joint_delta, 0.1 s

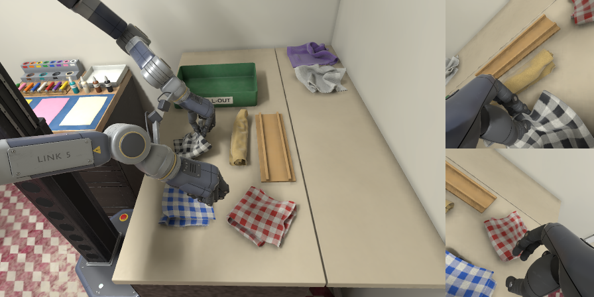R joints 65 75 -114 96 45 -38 53, 512 -251 127, -1 10 -99, 100 6 -1, 32, tips 15 23 125, 24 70 126, 6 70 125, -10 41 66, -22 40 59. L joints 28 36 -88 89 5 -76 64, 475 40 65, -5 2 -100, -100 -3 5, 0, tips 15 -36 124, 24 -49 125, 6 -49 125, -10 -43 56, -22 -42 51. Torso joints 808. Base. Camera 602 -631 641, -8 71 -70, 100 4 -7

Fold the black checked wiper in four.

R500500500500500500500499t500499499i500500500m500501500r500500500l500500500 L502507498519507482502500t502482493i497509496m499506497r500500500l501501500
